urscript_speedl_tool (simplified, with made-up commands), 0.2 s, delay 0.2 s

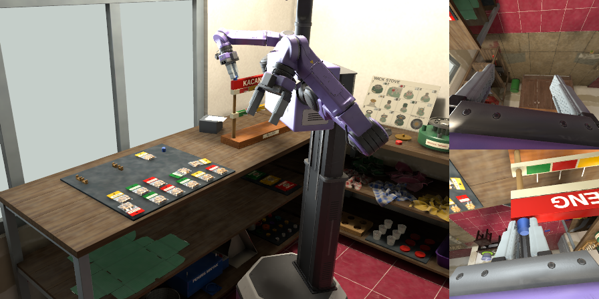R 58 482 2221, 32 90 -28, 66 0 75, 21. L 116 376 1210, -41 87 -28, 57 0 -82, 94. Base. Camera 1621, 1 37 93, 100 -1 0

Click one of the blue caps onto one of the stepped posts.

right: speedl(in_tool([0.000, 0.000, 0.000, 0.00, 0.00, 0.00]), a=5)
right: rq_move(255)
left: speedl(in_tool([0.000, 0.000, 0.000, 0.00, 0.00, 0.00]), a=5)
left: rq_move(0)
set_base([0.000, 0.000, 0.00])
